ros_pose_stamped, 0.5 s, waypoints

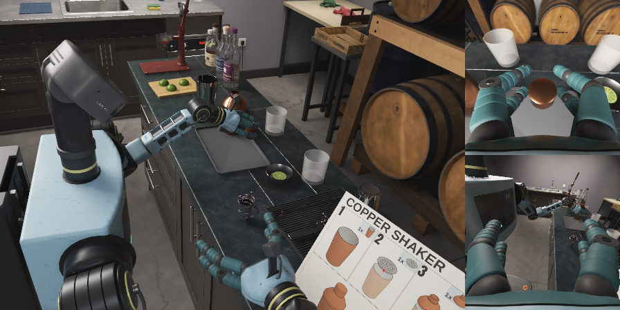R 306 -183 309, -19 98 -7, 98 20 10, 112, tips 19 -66 131, 19 66 131, -19 66 131, -19 -66 131. L 581 500 123, 90 11 -42, 12 -99 0, 29, tips 19 23 131, 19 -23 131, -19 -27 132, -19 28 132. Base. Camera 131 -642 812, 26 79 -55, 96 -28 6
right_pose: {position: {x: 0.3059, y: -0.1832, z: 0.3085}, orientation: {x: -0.437, y: -0.587, z: -0.460, w: 0.504}}
right_gripper: {position: 0.1117}
right_thumb: {thumb_x: 0.0186, thumb_y: -0.0659, thumb_z: 0.1312}
right_index: {index_x: 0.0186, index_y: 0.0657, index_z: 0.1312}
right_middle: {middle_x: -0.0186, middle_y: 0.0657, middle_z: 0.1312}
right_ring: {ring_x: -0.0186, ring_y: -0.0657, ring_z: 0.1312}
left_pose: {position: {x: 0.5805, y: 0.5003, z: 0.1228}, orientation: {x: -0.842, y: -0.053, z: -0.535, w: 0.033}}
left_gripper: {position: 0.0293}
left_thumb: {thumb_x: 0.0186, thumb_y: 0.0226, thumb_z: 0.1309}
left_index: {index_x: 0.0186, index_y: -0.0229, index_z: 0.1312}
left_middle: {middle_x: -0.0186, middle_y: -0.0275, middle_z: 0.1322}
left_ring: {ring_x: -0.0186, ring_y: 0.0283, ring_z: 0.1323}
base: {forward: 0.0000, left: 0.0000, turn_left: 0.000}

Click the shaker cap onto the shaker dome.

right_pose: {position: {x: 0.3060, y: -0.1833, z: 0.3085}, orientation: {x: -0.437, y: -0.587, z: -0.459, w: 0.504}}
left_pose: {position: {x: 0.5715, y: 0.5958, z: 0.2175}, orientation: {x: -0.837, y: -0.115, z: -0.530, w: 0.075}}
left_gripper: {position: 0.0299}
left_thumb: {thumb_x: 0.0186, thumb_y: 0.0228, thumb_z: 0.1309}
left_index: {index_x: 0.0186, index_y: -0.0234, index_z: 0.1306}
left_middle: {middle_x: -0.0186, middle_y: -0.0064, middle_z: 0.1251}
left_ring: {ring_x: -0.0186, ring_y: 0.0062, ring_z: 0.1252}
base: {forward: 0.0000, left: 0.0001, turn_left: 0.000}
